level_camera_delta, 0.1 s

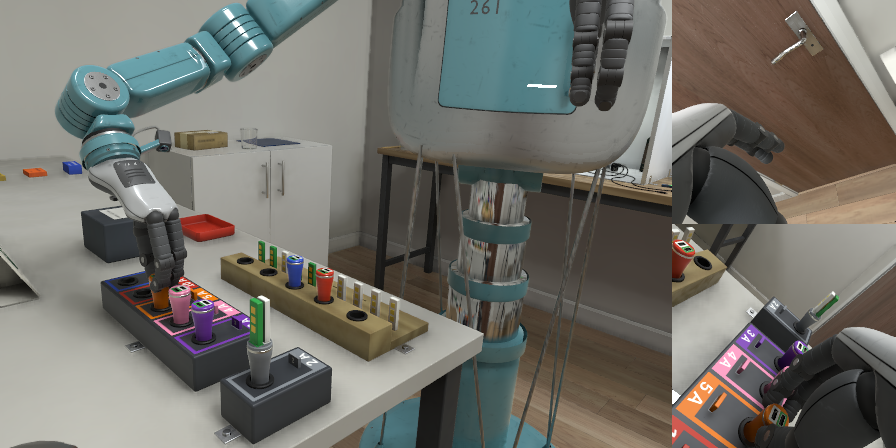R -199 232 552, 5 100 -2, 67 -5 -74, 13, tips 16 33 124, 25 61 125, 6 61 125. L 209 2 438, 0 100 0, 39 0 92, 96, tips 15 12 123, 21 -106 124, 4 -106 125. Base. Camera 313, 1 28 96, 100 -4 0

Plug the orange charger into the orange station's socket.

R499509502501500501487t502524490i497488496m500488495 L499500499500500500500 B500500500
